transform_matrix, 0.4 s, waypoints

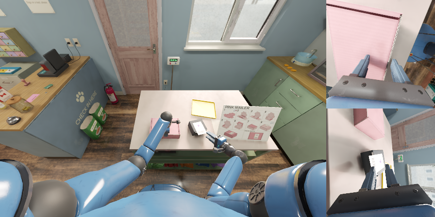R 475 -335 995, 81 44 -39, 39 9 91, 28. L 528 -22 951, 8 -1 -100, -100 1 -8, 60. Base. Head 0 50. Camera 107 0 1738, 64 0 -77, 0 -100 0
right matrix: -0.438 0.395 0.808 0.475 0.894 0.094 0.438 -0.335 0.097 0.914 -0.394 0.995; gripper: 0.028
left matrix: -0.013 -0.996 0.085 0.528 -1.000 0.013 -0.007 -0.022 0.006 -0.085 -0.996 0.951; gripper: 0.060
base: 0.000 0.000 0.000
head: 0.002 0.872

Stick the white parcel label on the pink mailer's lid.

right matrix: -0.437 0.396 0.807 0.475 0.894 0.094 0.438 -0.335 0.097 0.913 -0.396 0.995
left matrix: -0.019 -0.999 0.048 0.565 -0.985 0.011 -0.173 0.024 0.172 -0.051 -0.984 0.987; gripper: 0.028
head: 0.003 0.872
